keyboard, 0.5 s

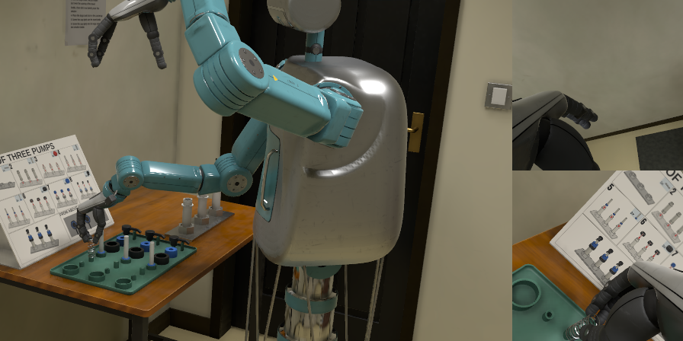R -392 690 1766, 0 100 0, -92 0 39, 11, tips 15 34 124, 21 60 126, 4 60 125. L -221 156 1294, 0 100 0, 99 0 11, 96, tips 15 12 123, 21 -106 124, 4 -106 125. Base. Camera 761, 2 26 97, 100 -7 0

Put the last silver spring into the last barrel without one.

R> d35 r78 w39 x11
